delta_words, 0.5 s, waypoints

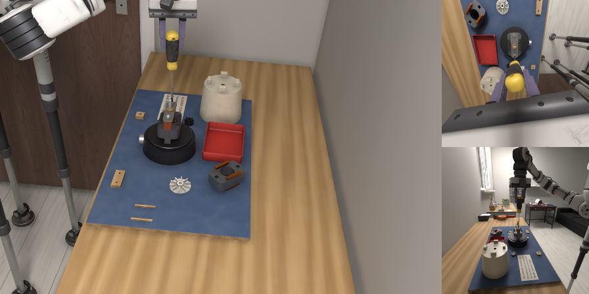R -81 511 1064, 0 100 0, -99 0 -15, 32. Base. Camera 827, 5 61 79, 100 -8 0

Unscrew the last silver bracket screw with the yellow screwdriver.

R down 2 near 4 ccw 61 close 32 B500500500
